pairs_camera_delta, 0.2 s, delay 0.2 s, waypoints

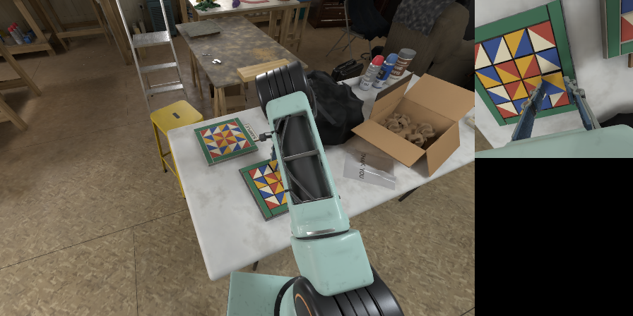R 179 18 954, 1 64 77, -39 -70 59, 47. Base. Camera 798, 0 -64 -77

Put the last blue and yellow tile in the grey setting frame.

position x=-4 y=+6 z=+8 rotation rx=+0.1 ry=-0.2 rz=-0.3 grip=-3 | base forward=+0 left=+0 turn_left=+0.0
